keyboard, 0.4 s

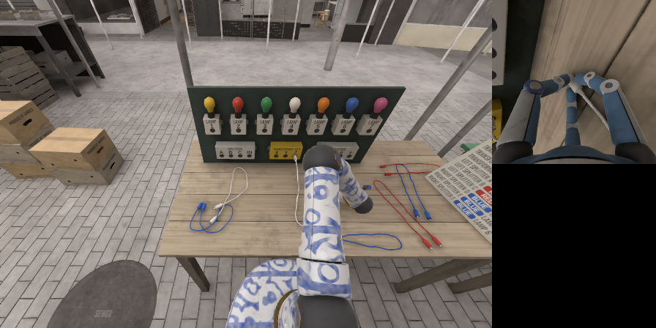R 459 760 568, 14 65 75, -13 76 -63, 14, tips 0 -16 147, 14 3 146, -15 3 146. Base. Head 0 46. Camera 775, 0 72 70, 100 0 0

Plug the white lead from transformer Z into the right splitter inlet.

> r11 x14 thumb 0 2 -1 index -2 -1 -2 middle 2 -1 -1
